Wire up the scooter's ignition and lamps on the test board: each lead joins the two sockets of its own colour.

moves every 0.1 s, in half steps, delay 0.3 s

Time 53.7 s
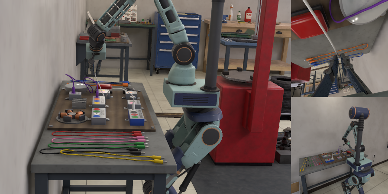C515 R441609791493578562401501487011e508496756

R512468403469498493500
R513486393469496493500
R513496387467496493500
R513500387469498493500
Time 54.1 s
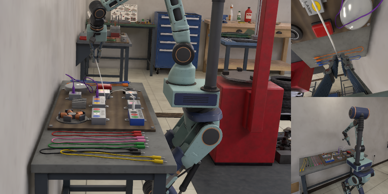C515 R443593779495590544401502485011e523491758

R513502391469498493500
R515502389469498493500
R515502391469498493500
R513500389469496493500
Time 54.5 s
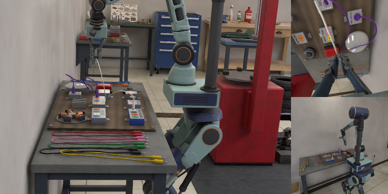C515 R445592754499598522402503482011e526490757

R513500391469498493500
R515502389469498493500
R515502389469498493500
R513502391468498495500
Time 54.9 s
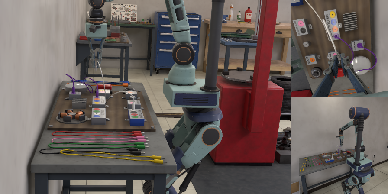C515 R449591731503600499402503480011e525490756

R513502391468498495500
R513502391469498493500
R515502389469498493500
R515502391468498495500e466512503
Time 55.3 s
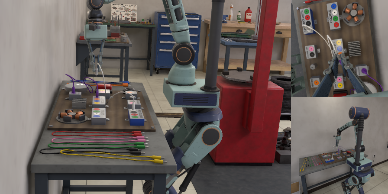C515 R452591707508597477403503477011e521491755

R515502391468498495500e462516502
R513508391469498493500
R513518393469498493500
R509544414472498495500
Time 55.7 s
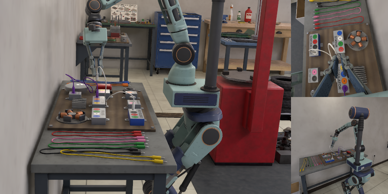C515 R455591683513589456403502475011e515493754

R506572436478500496500
R504582464484500496500
R503580488490500499500
R500562500
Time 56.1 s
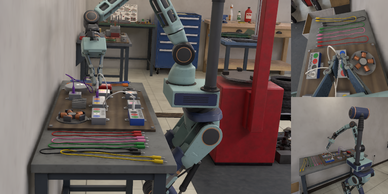C515 R457598662518577439404501473011e504498754

R500544502
R502524502500500500500
hold
hold
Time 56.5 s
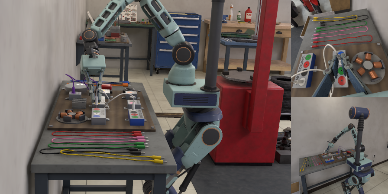C515 R457612659519573434404500473011e492507755

hold
hold
hold
hold
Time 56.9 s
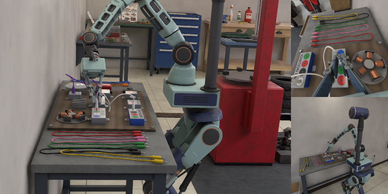C515 R458614659519573434404500473011e490508756

R502504500508500501500
R502508502514500503500
R502510502
R500508502504500502500
R498510502
